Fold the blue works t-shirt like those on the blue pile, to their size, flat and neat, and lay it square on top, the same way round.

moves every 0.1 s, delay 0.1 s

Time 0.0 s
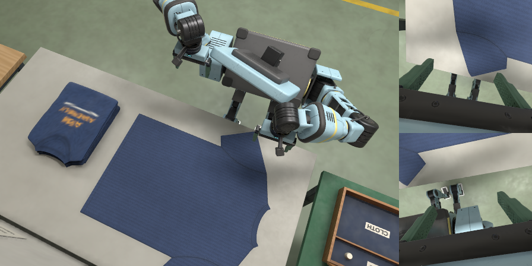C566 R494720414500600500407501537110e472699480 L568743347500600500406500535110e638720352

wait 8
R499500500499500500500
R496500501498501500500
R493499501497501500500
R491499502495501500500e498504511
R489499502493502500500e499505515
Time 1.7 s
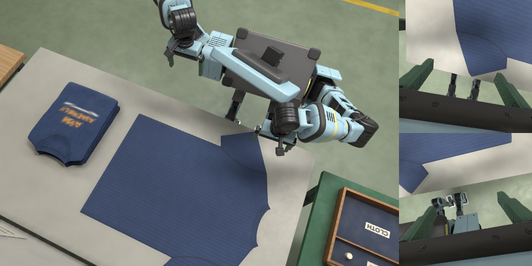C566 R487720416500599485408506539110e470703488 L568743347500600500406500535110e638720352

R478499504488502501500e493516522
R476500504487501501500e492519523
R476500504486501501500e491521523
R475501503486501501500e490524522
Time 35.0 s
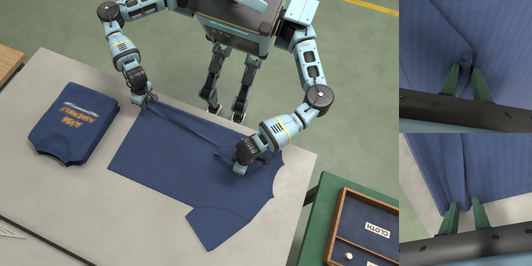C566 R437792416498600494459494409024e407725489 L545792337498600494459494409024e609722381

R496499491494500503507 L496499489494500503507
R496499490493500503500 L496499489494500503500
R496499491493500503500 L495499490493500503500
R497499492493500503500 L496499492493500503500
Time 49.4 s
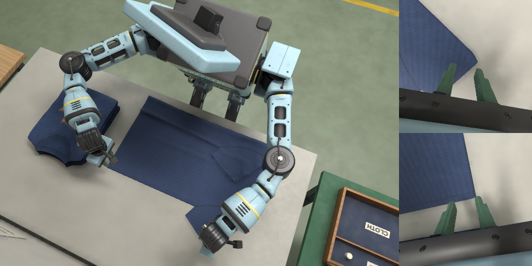C566 R406783345500600500459500409034e383723419 L513783265500600500459500409033e565720321

R498521502 L500521502
R498519502 L500519502
R499512501 L500512501
hold
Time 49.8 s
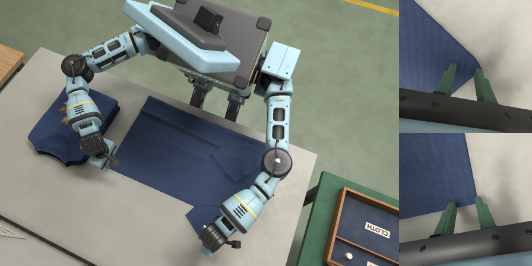C566 R405792346500600500459500409034e383727420 L513792266500600500459500409033e565724321

R500500500
hold
L500501500
R500501500 L500502500
R500503500 L500503500
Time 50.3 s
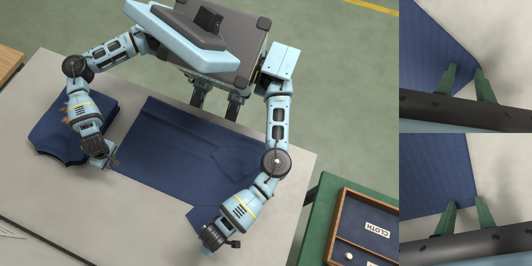C566 R405793346500600500459500409034e383727420 L513793266500600500458500409033e565725322

R500504500 L500503500
R500503500 L500503500
R500503500500500500497 L500503500
R500504500 L500504500
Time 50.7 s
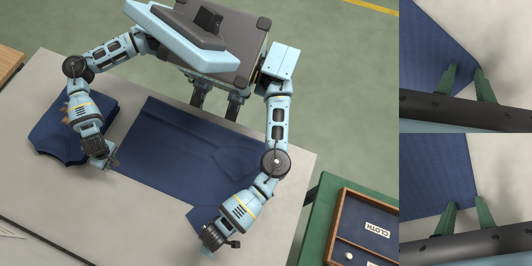C566 R405794346500600500459500409034e383728420 L513794266500600500458500409033e565726322

R500504500 L500504500
L500504500
hold
L500505500500500499497
L500504500500500499490
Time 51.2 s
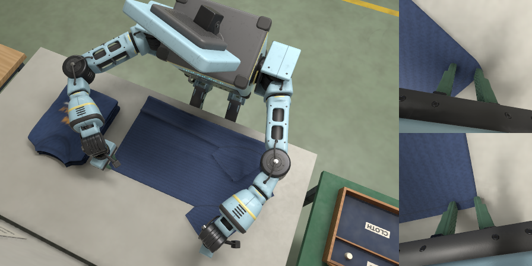C566 R405794346500600500459500409031e384728420 L513794266500600500458500409033e564726322

hold
L500504500501500500509
hold
hold
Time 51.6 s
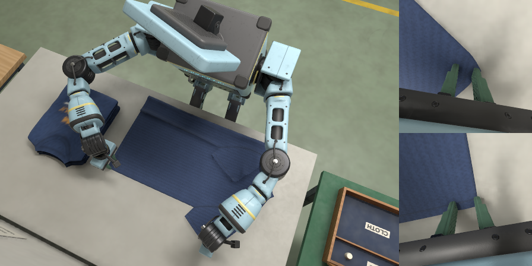C566 R405794346500600500459500409031e384728420 L513794266500600500459500409032e564726322

hold
hold
R500504500500500500492 L501504501500500500490
R501504502 L502504502500500500490
R501503503500500500493 L502504503500500500495
